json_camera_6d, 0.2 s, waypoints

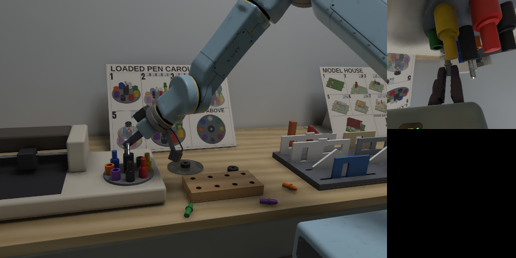R -154 33 727, -75 55 36, -24 27 -93, 10. Camera 358, 4 -96 -29
{"arm": {"position": [-0.154, 0.033, 0.727], "rotation": [0.613, 0.787, 0.072, -0.239, 0.272, -0.932], "gripper": 0.010}}

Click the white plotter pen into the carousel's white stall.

{"arm": {"position": [-0.154, 0.045, 0.731], "rotation": [0.613, 0.787, 0.072, -0.240, 0.272, -0.932], "gripper": 0.000}}
